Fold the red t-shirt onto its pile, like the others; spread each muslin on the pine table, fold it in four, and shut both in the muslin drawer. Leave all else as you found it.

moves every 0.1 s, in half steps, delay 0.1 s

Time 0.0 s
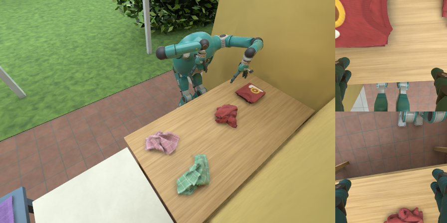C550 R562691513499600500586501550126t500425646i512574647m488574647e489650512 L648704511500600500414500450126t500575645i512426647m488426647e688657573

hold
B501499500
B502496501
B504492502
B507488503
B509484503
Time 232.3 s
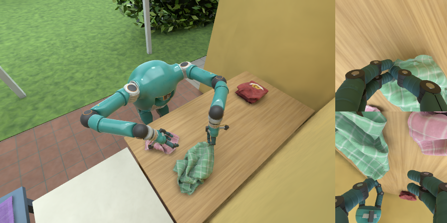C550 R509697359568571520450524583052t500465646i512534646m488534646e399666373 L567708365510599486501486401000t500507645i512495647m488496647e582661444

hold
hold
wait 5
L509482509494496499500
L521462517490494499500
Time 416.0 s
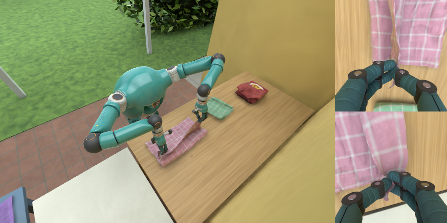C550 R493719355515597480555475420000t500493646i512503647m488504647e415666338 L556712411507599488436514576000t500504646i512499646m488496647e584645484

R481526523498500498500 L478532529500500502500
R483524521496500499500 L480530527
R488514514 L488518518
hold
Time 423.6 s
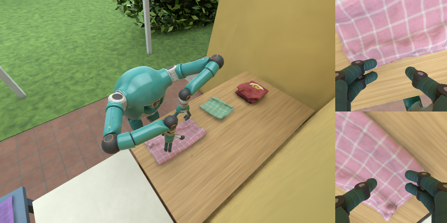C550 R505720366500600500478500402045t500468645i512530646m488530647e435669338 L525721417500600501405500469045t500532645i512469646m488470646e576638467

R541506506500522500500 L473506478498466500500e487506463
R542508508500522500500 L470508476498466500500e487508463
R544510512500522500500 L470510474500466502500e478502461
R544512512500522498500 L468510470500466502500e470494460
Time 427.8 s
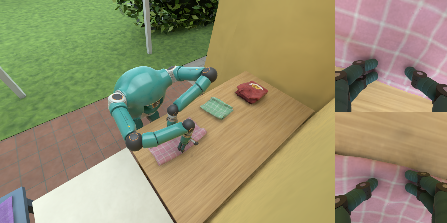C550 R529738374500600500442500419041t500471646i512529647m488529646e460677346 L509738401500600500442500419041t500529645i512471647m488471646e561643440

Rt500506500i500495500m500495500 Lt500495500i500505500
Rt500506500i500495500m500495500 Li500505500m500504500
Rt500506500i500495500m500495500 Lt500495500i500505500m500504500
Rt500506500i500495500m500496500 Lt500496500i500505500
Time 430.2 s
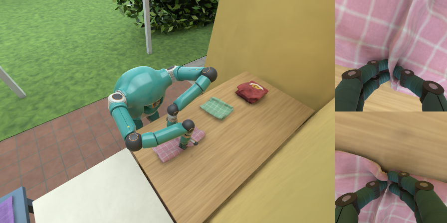C550 R529738373500600500442500419000t500485646i512501647m488503647e460677346 L509738401500600500442500419003t500512646i512491647m488492647e562643440

Rm500487493 Lt500481491i500515494m500513494
Lt500480490i500516493m500514493
hold
hold
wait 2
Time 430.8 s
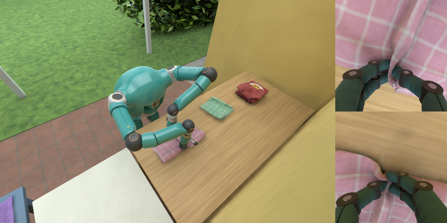C550 R529738374500600500442500419000t500488645i512500646m488502646e460677346 L509738401500600499442500419000t500509645i512492647m488494646e562643440

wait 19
R500490498 L502490500
R500472498 L502474500
R502460500 L502464500
R502458502500502500500 L500460502i500515493
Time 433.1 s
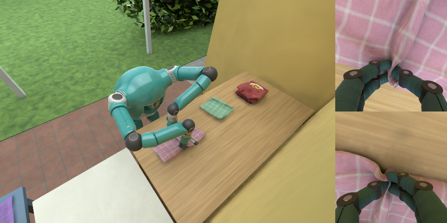C550 R529737373500600500442500419000t500488645i512500646m488502645e460675346 L509736401500600500442500419000t500509645i512493647m488494646e562642441

R502458502 L502460502502500500500
R504460501 L502460500
R504460501 L502460500
R504460501 L503460504
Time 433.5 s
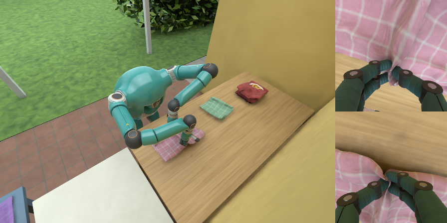C550 R530727374500600500441500419000t500488645i512500646m488502645e460671346 L510726401500600500442500419000t500509645i512494647m488494646e563638445

R505458503 L503460504
R505460503 L505460503
R505460503 L505460503e510500513
R505460503 L505460503e512502512
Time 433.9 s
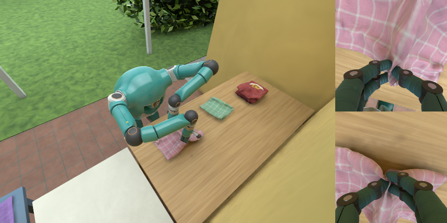C550 R531718374500600500441500419000t500488645i512500646m488502645e461667348 L511718402500600500442500419000t500509645i512494647m488494646e563635449

R506460503 L505460503e506494513
R506460503 L505460503
R506460503 L505460503e506496513
R506460503 L507460505e512506511
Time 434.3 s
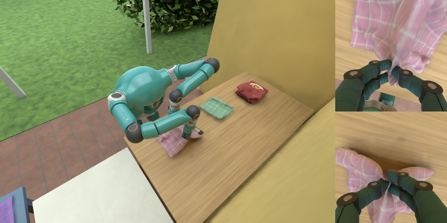C550 R532709375500600500441500419000t500488645i512500646m488502645e463662350 L512709403500600500442500419000t500509645i512494647m488494646e565634452

R507462505 L509462505e510502511
R509460505 L507462505e506494513
R509462507 L507460507e508500511
R511460507 L509460507e511506509
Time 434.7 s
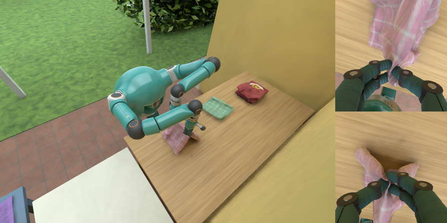C550 R534700376500600500441500419000t500488645i512500646m488502645e464658352 L513700404500600500442500419000t500509645i512494647m488494646e567634455

R511462507e509466521 L511462507e507502509
R511462507e507458523 L511462507
R511462507e509466523 L511462509
R511462507 L509464509
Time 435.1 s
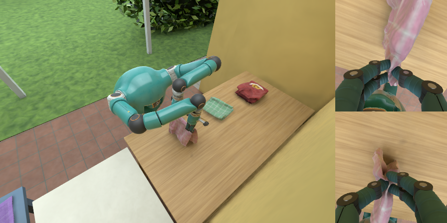C550 R536692377500600500441500419000t500488645i512500646m488502645e466651357 L515692405500600501442500419000t500509645i512494647m488494646e568634457

R507478505 L505478505
L502492502
hold
hold
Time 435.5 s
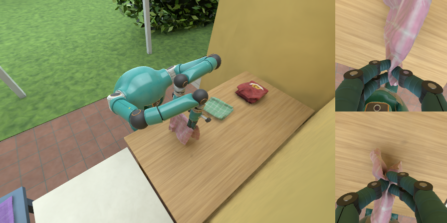C550 R537687378500600500441500419000t500488645i512500646m488502645e468648359 L517687407500600501442500419000t500509645i512494647m488494646e569633459

hold
hold
hold
hold
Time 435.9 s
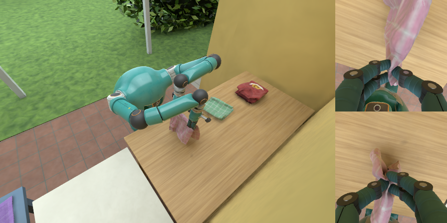C550 R537687378500600500441500419000t500488645i512500646m488502645e468648359 L517687406500600501442500419000t500509645i512494647m488494646e569633459

hold
hold
hold
hold
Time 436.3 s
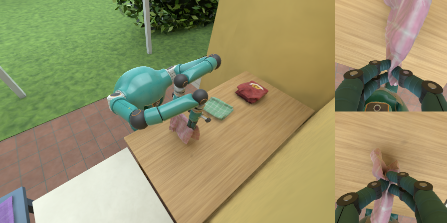C550 R537687378500600500441500419000t500488645i512500646m488502645e468648359 L517687406500600501442500419000t500509645i512494647m488494646e568633459

hold
hold
hold
hold
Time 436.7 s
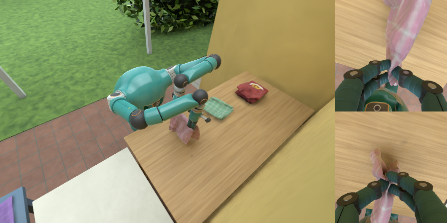C550 R537687378500600500441500419000t500488645i512500646m488502645e468648359 L517687406500600501442500419000t500509645i512494647m488494646e568633459

hold
hold
hold
hold
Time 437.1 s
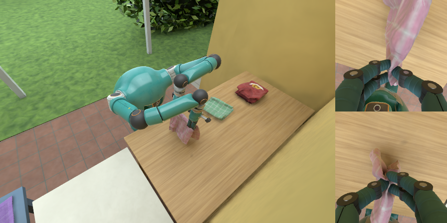C550 R537687378500600500441500419000t500488645i512500646m488502645e468648359 L517687406500600501442500419000t500509645i512494647m488494646e568633459

hold
hold
hold
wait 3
R493514495 L493516495
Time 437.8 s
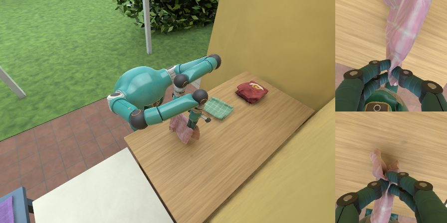C550 R537687378500600500441500419000t500488645i512500646m488502645e468648359 L517687406500600501442500419000t500509645i512494647m488494646e569633459

R486528490 L486532490500502500500
R482532484 L482534486500502498500
R479526483502498498500 L478526485
R473518482 L473520482502500498500
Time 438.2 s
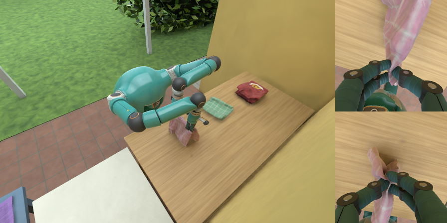C550 R535691377500600500441500419000t500488645i512500646m488502645e465650356 L515691405500600501441500419000t500509645i512494647m488494646e568634456

R469516478502500498500 L469518478
R468514476 L467516478502500500500
R468516476504500499500 L467514478502500498500
R469516478504500497500 L469516478504500497500e467496466
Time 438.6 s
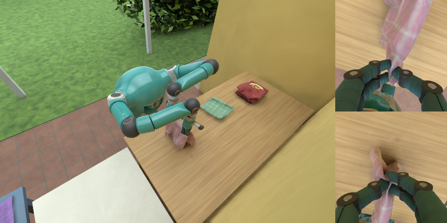C550 R529695372501600501441502419000t500488645i512500646m488502645e458653350 L508696400501600502441502419000t500509645i512494647m488494646e563635448

R469518478504500497500 L469518478504500497500
R471518478504500497500 L469520480504500497500
R473522480504500497500 L471522480504500497500
R473522480504500497500 L473522480504500497500
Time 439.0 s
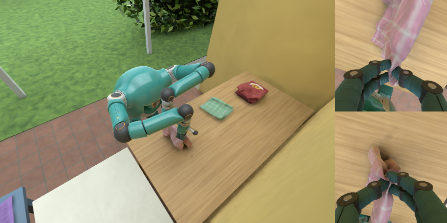C550 R522699367503600504442505419000t500488645i512500646m488502645e449656345 L501700395504600505441506419000t500509645i512494647m488494646e556635441

R473524480504500497500 L471522482504500497500
R473524480506500497500 L471524482504500497500
R473524480506500497500 L473526482504500497500
R473524480504500497500 L473526482504500497500
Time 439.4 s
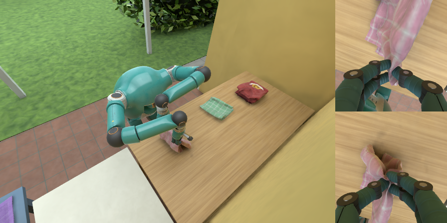C550 R516704363505600507442509419000t500488645i512500647m488502645e441660342 L496704391506600508441510420000t500509645i512494647m488494646e549638434

R475526481503500495500 L473524482503500495500
R475526481505500495500 L473526484505500495500
R475526481506500497500 L475528483506500497500
R477528481506500497500 L475528483506500497500
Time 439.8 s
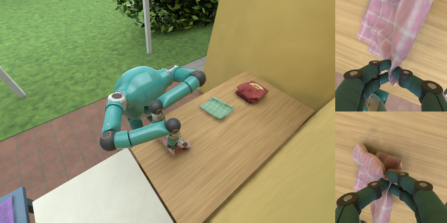C550 R511710359508599511442514420000t500488645i512500647m488502645e433664339 L490710387509599511442514420000t500509645i512494647m488494646e542641427

R477528483505500495500 L475528483503500495500
R475528481503500495500 L475528483503500495500
R475528481504500497500 L475528483504500497500
R477530483506500497500 L475530483506500497500
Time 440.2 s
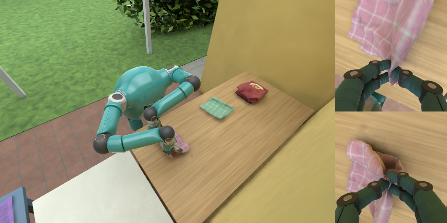C550 R506715355511598515443518420000t500488645i512500647m488502645e425668337 L486715383511598514442518420000t500509645i512494647m488494646e534645422

R477528483505500495500e464510499 L476530485506500497500
R477528483505500495500e466506501 L476530485506500497500
R477530483 L476530485504500497500
R477532481504500497500 L476532485503500495500
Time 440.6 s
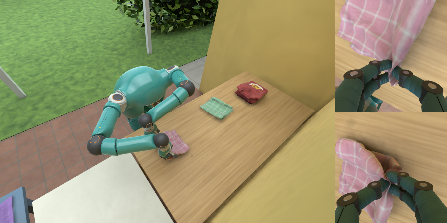C550 R500722351514597519443523421000t500488645i512500647m488502645e418670337 L480722379514597519443523421000t500509645i512494647m488494646e526651417

R477528481505500495500 L477530483503502495500
R477530483505500495500 L475530483506502497500
R477530483504500497500 L476530485506500497500
R479530483504500497500 L476530485504500497500
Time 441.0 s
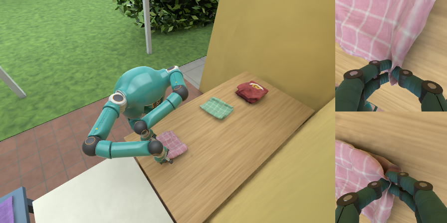C550 R495729348516596522444527422000t500488645i512500647m488502645e411673337 L475729376517596522443528422000t500509645i512494647m488494646e517658414

R479526483504502497500 L478528485504500497500
R486516490504502497500 L485518492
hold
hold
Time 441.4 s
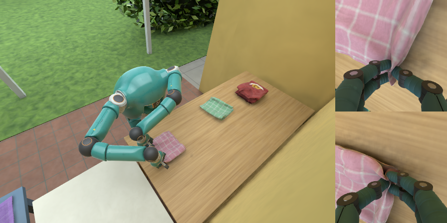C550 R491734345518595525444531423000t500488645i512500647m488502645e406675338 L471734373518595525444531423000t500508645i512494647m488494646e509664412

hold
hold
Rt500514493i500491494m500492495 Lt500487493i500510494m500509495
Rt500501498i500506499m500506500 Lt500500498i500497498m500496499
Rt500490500i500520500m500519501 Lt500513501i500486500m500485501
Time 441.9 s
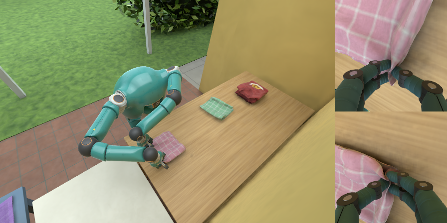C550 R491734345518595525444531423000t500489645i512501646m488502645e406675338 L471735373518595525444531423000t500508644i512493646m488494646e509664412

Rt500486501i500522500m500521501 Lt500517501i500483501m500483501
Rt500487502i500518501 Lt500516501i500485501m500486501
Rt500494501 Lt500507500i500493500m500493500
Ri500503500
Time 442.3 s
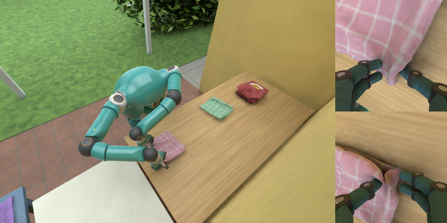C550 R491734344518595525444531423027t500477645i512521646m488521646e406675338 L471735373518595525444531423028t500523645i512479646m488478646e509664412

Ri500501500m500501500
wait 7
R495490497498498502500 L497488496498500500500
R493478495494498503500 L493476493494500503500
R493472495494500503500 L493472495495498505500
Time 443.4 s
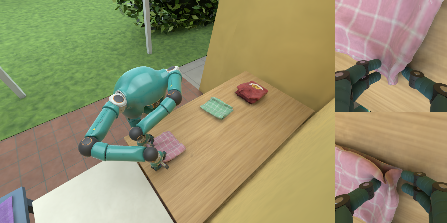C550 R491734345518595525444531423032t500475646i512524646m488524646e406675338 L471734373518595525444531423032t500525645i512476646m488476646e509663412

R491472495495500505500 L495472497495498505500
R493474495495498505500 L498472498495502505500e511472509
R494474497494496503500 L500472502493504505500
R494472497494496503500 L503472504493504505500
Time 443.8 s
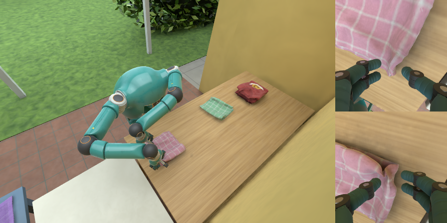C550 R490728343515597521444526421032t500475646i512524646m488524646e406672338 L470728372515597521444526421032t500525645i512476646m488476646e511658413

R494472497495496505500 L505470505495504507500
R494474497494498503500 L507472507495504507500
R496474499494498503500 L507474509495504505500
R494472499495496505500 L508472511495502505500
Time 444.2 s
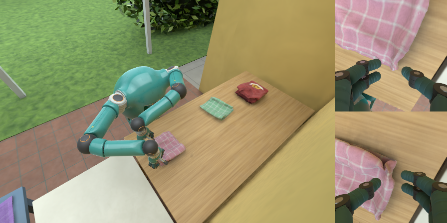C550 R488722342512598516446520419032t500475646i512524646m488524646e406670338 L470721373511598515440519422032t500525645i512476646m488476646e517653415

R496470499495496505500 L510472513495502505500
R496472499494496503500 L512472516493504507500
R496474499494496503500 L512476516495504505500
R498484500 L509484509496502503500
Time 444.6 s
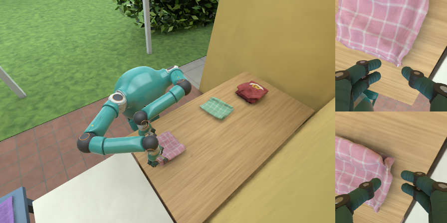C550 R487716342509599513448515416032t500475646i512524646m488524646e407667339 L472715375507599510437512423032t500525645i512476646m488476646e523648418

hold
L500500500
hold
R500500500
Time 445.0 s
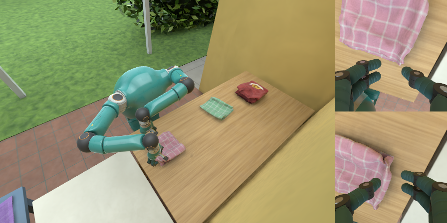C550 R487714342508599511448514416032t500475646i512524646m488524646e408666339 L473713377506599508437510423033t500525645i512476646m488476646e526646419

B497498496
B491493488
B485488479
B479484471
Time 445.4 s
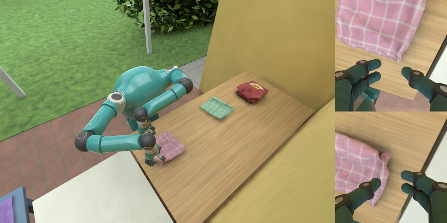C550 R481714341508599511446514417032t500475646i512524646m488524646e404666340 L469714377506599508435510425033t500525645i512476646m488476646e523646419

B474480464
B469476457
B464473451
B460470446
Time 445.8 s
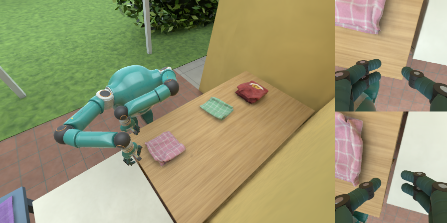C550 R451714343509599510437514424032t500475646i512524646m488524646e377666349 L443714379507599507427510433033t500525645i512476646m488476646e504646415

B457468442
B455467439
B454467437
B452466435
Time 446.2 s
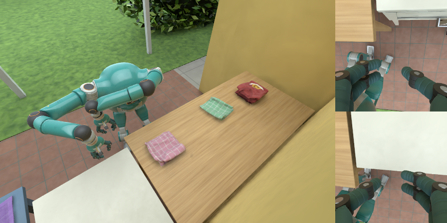C550 R405714351511599508425514436032t500475646i512524646m488524646e335666370 L403714389509599506416511447033t500525645i512476646m488476646e471646413

B452465435
B454466437
B456468439
B458470443
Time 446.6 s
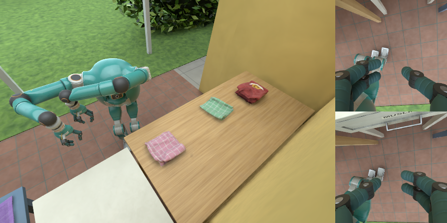C550 R358714370513599506414514452032t500475646i512524646m488524646e293666402 L363714407510599504407511464033t500525645i512476646m488476646e435646418

B462472448
B466474454
B471478460
R502500498 L502500498 B476482467
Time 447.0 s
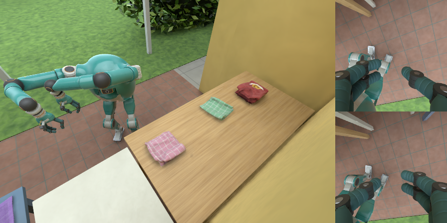C550 R324714391514599504407514465032t500475646i512524646m488524646e263666434 L335713427510599502403511479033t500525645i512476646m488476646e406646427

B482486475
B488490483
B495495491
hold
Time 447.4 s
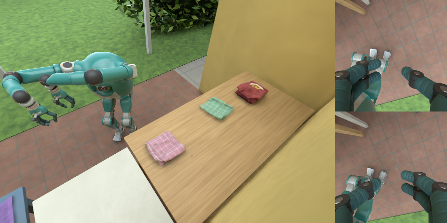C550 R310713402514599503405514472032t500475646i512524646m488524646e250666452 L324713437511599501402511486033t500525645i512476646m488476646e392646433

hold
hold
hold
R500500500498498500500t500499500i500501500m500501500
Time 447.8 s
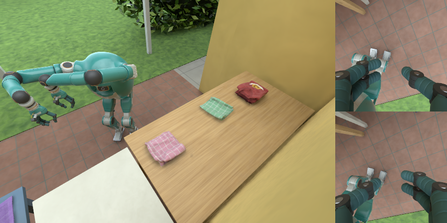C550 R310713401514599503405514472032t500475646i512524646m488524646e250666452 L324713436510599502402510486033t500525645i512476646m488476646e392646433

R502500500494488503500t500496500i500504500m500504500 L504500499500502500500
R504502501488478504500 L508498499500506502500
R506504499484472504500 L510498499500506502500
R506506497482472504500 L512498500500506502500
